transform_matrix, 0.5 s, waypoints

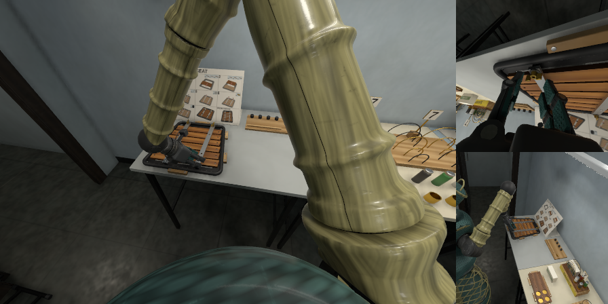R 636 -46 63, 24 -52 -82, 90 43 -1, 42. Base. Head -18 45. Camera 126 -26 594, 67 -22 -71, -31 -95 0
matrix: -0.358 0.901 0.245 0.636 0.734 0.434 -0.523 -0.046 -0.577 -0.007 -0.816 0.063; gripper: 0.042
base: 0.000 0.000 0.000
head: -0.316 0.785

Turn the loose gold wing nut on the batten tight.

matrix: -0.918 0.228 0.323 0.637 0.213 0.974 -0.082 -0.041 -0.333 -0.006 -0.943 0.058; gripper: 0.041
head: -0.314 0.785
